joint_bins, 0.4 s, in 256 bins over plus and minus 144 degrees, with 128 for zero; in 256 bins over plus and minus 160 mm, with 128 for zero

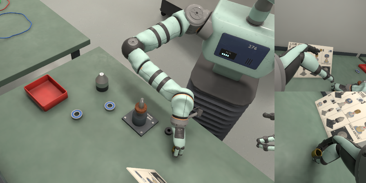R joints 76 49 -73 106 66 -73 81, 536 -74 17, 0 0 -100, 93 38 0, 21, tips 13 21 104, 20 55 106, 5 54 105. L joints 70 53 -18 102 101 -76 91, 563 97 348, 0 -84 -55, -100 5 -8, 81, tips 13 10 103, 18 -89 104, 3 -89 105. Torso joints 223. Base. Camera 993 -79 806, -61 -25 -75, -46 88 8

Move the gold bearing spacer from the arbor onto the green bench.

130 128 127 129 129 127 131 82 127 114 131 129 136 130 128 135 130 128 128 128 128 128 128 128 255 128 128 128 128 128 128 128 128 128 128 128 128 128
